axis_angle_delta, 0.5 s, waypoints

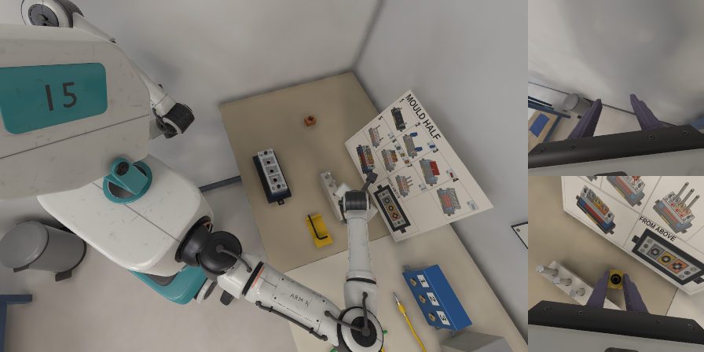R 471 -483 910, 46 -11 -88, -23 -97 0, 31. L 274 227 1066, 1 73 -69, 96 -21 -20, 67. Base. Camera 34 -355 1780, 36 21 -91, 52 -85 1

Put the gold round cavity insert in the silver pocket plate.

right position: -1.0 4.1 11.0; rotation: 0.01 0.03 -1.00 3.3; gripper: 1.9
left position: 0.0 0.0 0.0
